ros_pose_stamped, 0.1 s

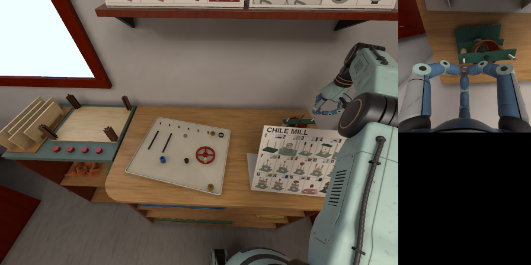R 598 -300 206, -2 1 -100, 52 85 0, 16, tips 0 -17 132, 13 7 132, -13 7 133. Base. Camera 46 214 701, 63 3 -77, 5 -100 0
pose: {position: {x: 0.5979, y: -0.2997, z: 0.2058}, orientation: {x: -0.270, y: -0.963, z: -0.003, w: 0.011}}
gripper: {position: 0.0156}
thumb: {thumb_x: 0.0000, thumb_y: -0.0175, thumb_z: 0.1319}
index: {index_x: 0.0131, index_y: 0.0072, index_z: 0.1323}
middle: {middle_x: -0.0131, middle_y: 0.0073, middle_z: 0.1326}
base: {forward: 0.0000, left: 0.0000, turn_left: 0.000}

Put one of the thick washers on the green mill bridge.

pose: {position: {x: 0.6005, y: -0.2995, z: 0.1917}, orientation: {x: -0.266, y: -0.964, z: -0.012, w: 0.011}}
gripper: {position: 0.0006}
thumb: {thumb_x: 0.0000, thumb_y: -0.0139, thumb_z: 0.1297}
index: {index_x: 0.0066, index_y: 0.0042, index_z: 0.1282}
middle: {middle_x: -0.0066, middle_y: 0.0034, middle_z: 0.1281}
base: {forward: 0.0000, left: 0.0001, turn_left: 0.000}
